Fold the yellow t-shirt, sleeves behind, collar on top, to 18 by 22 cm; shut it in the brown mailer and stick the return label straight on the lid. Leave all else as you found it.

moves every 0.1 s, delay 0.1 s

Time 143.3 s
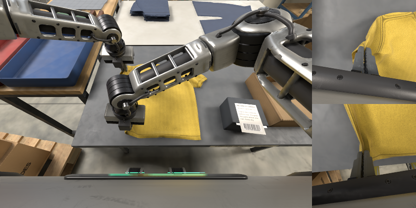C558 R474608292486599500599514501002e548534309 L464599360497596529600504500004e413520303 E500558

R512493500500500507500 L531485500502500502500
R512495499499500507500 L533490500
R513497499499500508500 L533493501501500502500
R514499500500500508500 L533497500502500502500
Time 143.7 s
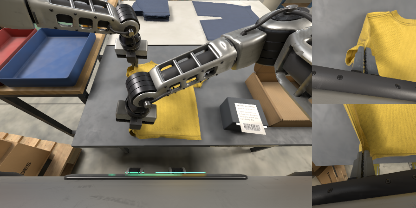C558 R480606292475597500597525501002e560534309 L478593360494595531600506500004e422517306 E500558

R514500500500500507500 L534502500502500502500
R513502499500500507500 L533507500502500502500
R512504500500500507500 L532511500
R512506500500500508500 L530514500502501501500
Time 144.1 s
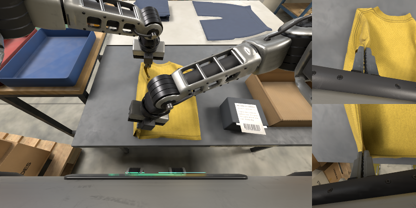C558 R485606292464593500593536501002e572535307 L492595360491594533600509501004e436519309 E500558

R511507499500500508500 L528517501502501502500e532511501
R510508499500500508500 L525522500502500502500e532514500
R509509500500500507500 L523525500502500502500e530517499
R508511500500500507500 L520528500
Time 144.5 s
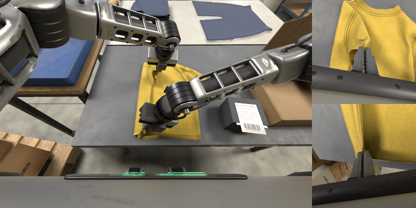C558 R490609292454589500589546501002e583539303 L504603360489593535599512500004e449523310 E500558

R507512499500500507500 L517528500502500501500
R504508500500500505500e510504493 L509519500
hold
hold
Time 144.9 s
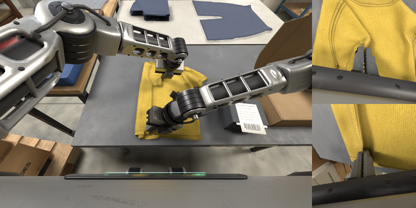C558 R492613292447584500584553501002e589543299 L509612360487592537599514501004e459532308 E500558

hold
hold
R503499500 L502500500
R506500500 L503500499
R507500500 L504500499
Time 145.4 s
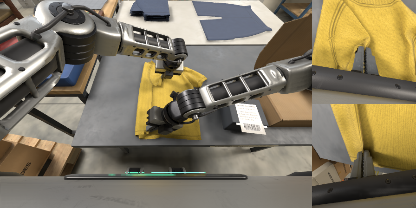C558 R493613292447585500585553501002e590543299 L510612360487592537599513501004e459532308 E500558

R506500500 L504500499
R504500500
hold
hold
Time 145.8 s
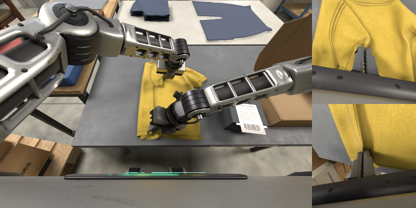C558 R495613292447585500585553501002e592542298 L511612360487592537599513500004e460532308 E500558

hold
R501499500500500500510 L500500500500500500506
R502498500500500500516 L501499500500500500516
R503498501
R503498500 L502498500
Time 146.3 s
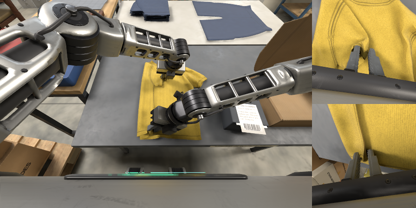C558 R496612292447585500585553501018e593542298 L511612360487592537599513501020e460532308 E500558

R506496499 L504497500
R510495499500500500504 L507495500
R513495500 L509494499
R513494501 L509493499500500500503
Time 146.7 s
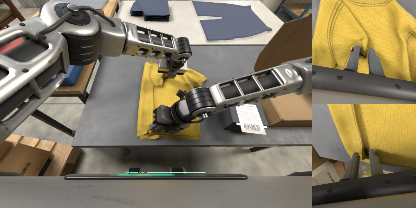C558 R498611292447585500585553501022e596540296 L513611360487592537599513501020e462531307 E500558

R515490502 L506489498
R518485503e516480491 L503484497
R519482503 L502482496
R519482504 L502482496
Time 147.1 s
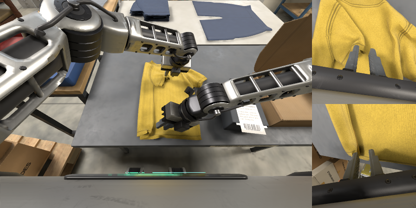C558 R505606292447585500585553501022e602535293 L516606359487592537599513500023e463529307 E500558

R520482504 L502482496
R518483504 L502483496
R511490502 L501489497
R504497501
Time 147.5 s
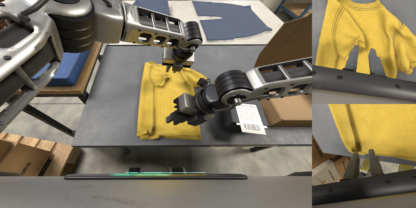C558 R513598294447585500585553501022e610528286 L517598357487592538599513501023e462524308 E500558

hold
hold
R511497511501500495500 L497499494498500499500
R523493521502501490503 L493496489497500498503
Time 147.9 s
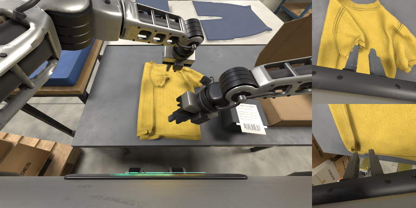C558 R514598294447585500585553501022e611527285 L517597357487592537599513501023e462523308 E500558

R529491526503501487500 L491495487496500497500
R529492525503501487500e502482497 L492496486496500497500
R529492526503501487500 L493495486496500497500
R529492525503501487503 L493495487496500497500
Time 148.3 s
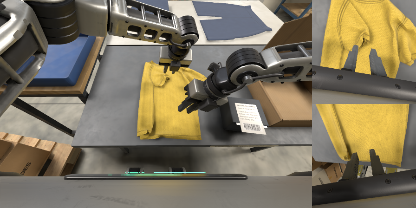C558 R526594304461592504592539501025e612521283 L513596351491594533600510500026e455521309 E500558

R529491525503501487500 L492495487496499497500
R529491526503501488500 L492496487496499497504
R528491526504501488500 L492495486496500497500
R529491525504501487503 L493495486496500497500
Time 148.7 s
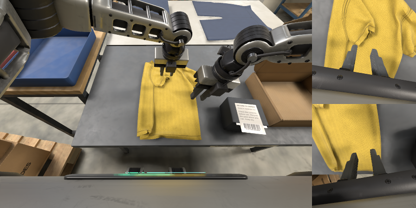C558 R538591315479597509598521501028e612516282 L510594346495596527600505500030e448518309 E500558

R529491525503501487500 L493495487495500497500
R527492523503501488500e495489503 L493496488496500497500
R517495515502500492500 L495498492498500498500
hold
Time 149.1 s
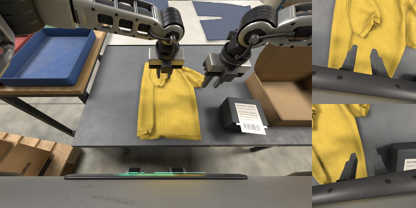C558 R550587326497599514600503501031e611512283 L507592340500598522600500500030e441517309 E500558

hold
L500500500
R500500501 L501500498499500500500
R503502508 L509501488498500500500
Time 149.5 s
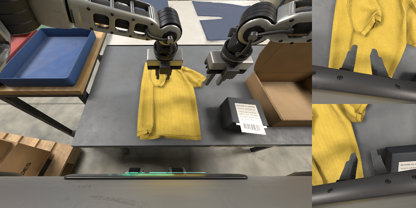C558 R552587327500599514600500501031e611511283 L507591339500598521600500500030e440517309 E500558

R505504517501500500500 L517502476497500500500
R507505521502500500500 L521502470496500500500
R507504521503500500500 L521502469496500500500
R507504521 L521503470496500500500
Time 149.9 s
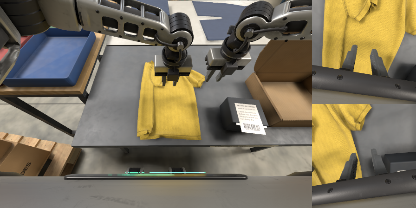C558 R554588334500599516600500501031e610512284 L514592329500599516600499500030e444517309 E500558

R506504521502500500500 L521503470496500500500
R506505521502500500500 L521502470496500500500
R507505521502500500500 L521502470496500500500
R507504521502500500500 L521502470496500500500
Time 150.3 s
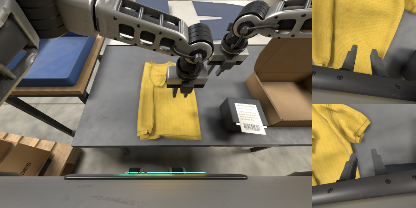C558 R557590343500598519600500501031e608514287 L523593316500599511600500500030e452519309 E500558

R507505520502500500500 L521503470496500500500
R506508517503500500500 L520506472497500500500
R504510515503500500500 L519510474497500500500
R503511514503500500500e495503505 L519511475497500500500
